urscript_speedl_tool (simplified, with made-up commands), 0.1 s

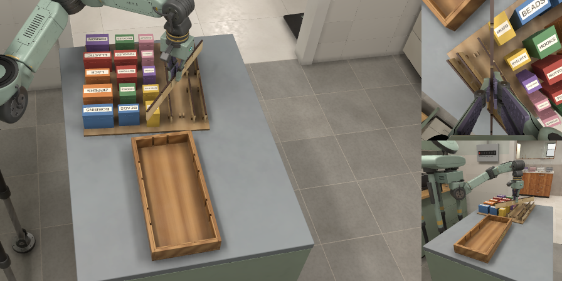R -13 1131 1205, 1 100 0, -90 0 43, 4. Base. Camera 2136, 6 76 64, 100 -8 0

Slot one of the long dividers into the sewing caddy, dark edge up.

speedl(in_tool([0.206, -0.149, -0.002, -0.01, 0.01, 1.73]), a=5)
rq_move(255)
set_base([0.000, 0.000, 0.00])
